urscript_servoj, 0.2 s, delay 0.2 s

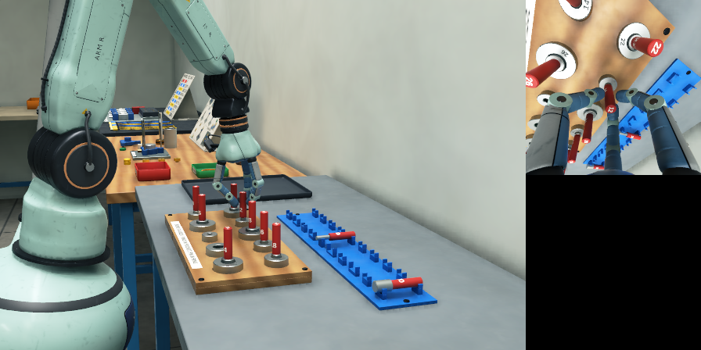R joints -25 -1 133 -15 33 36, 309 132 66, 14 -1 -99, 99 1 14, 17, tips 0 -23 145, 12 6 145, -12 6 145. Torso joints 243. Base. Camera 7 -1081 380, 26 94 -20, 96 -27 0
servoj([-0.4426, -0.0152, 2.3279, -0.2542, 0.5730, 0.6335])
rq_move(224)
set_thumb([0.000, -0.023, 0.145])
set_index([0.012, 0.006, 0.145])
set_middle([-0.012, 0.006, 0.145])
set_torso([0.243])
set_base([0.000, 0.000, 0.0000])

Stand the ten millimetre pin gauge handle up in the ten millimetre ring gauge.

servoj([-0.4385, -0.0844, 2.2264, -0.1728, 0.7622, 0.5435])
rq_move(200)
set_thumb([0.000, -0.023, 0.146])
set_index([0.020, 0.011, 0.146])
set_middle([-0.020, 0.011, 0.146])
